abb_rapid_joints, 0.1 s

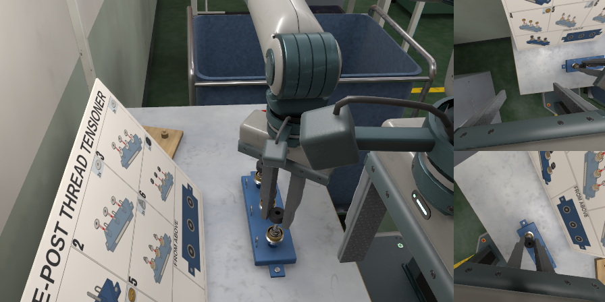R joints 97 -4 -95 87 -83 85 -143, 525 162 93, 0 0 -100, 80 -60 -1, 25. L joints -26 127 30 111 120 -77 36, 505 404 245, 0 0 -100, 0 -100 0, 128. Torso joints 668. Base. Camera 656 531 555, -9 -75 -66, -99 10 2
T_ROB_R: MoveAbsJ [96.5,-3.9,-94.8,87.2,-83.2,84.8,-142.8], vmax, fine, tool0;
T_ROB_R: g_MoveTo 24.9;
T_ROB_L: MoveAbsJ [-26.1,126.9,30.0,111.4,120.3,-77.4,35.9], vmax, fine, tool0;
T_ROB_L: g_MoveTo 128.0;
Set_torso [668.2];
Set_base [0.0,0.0,0.0];

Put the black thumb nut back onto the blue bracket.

T_ROB_R: MoveAbsJ [96.8,-4.2,-95.7,87.4,-83.2,83.9,-142.7], vmax, fine, tool0;
T_ROB_R: g_MoveTo 0.1;
T_ROB_L: MoveAbsJ [-26.1,126.8,30.0,111.4,120.3,-77.4,35.8], vmax, fine, tool0;
Set_base [0.1,0.1,0.0];
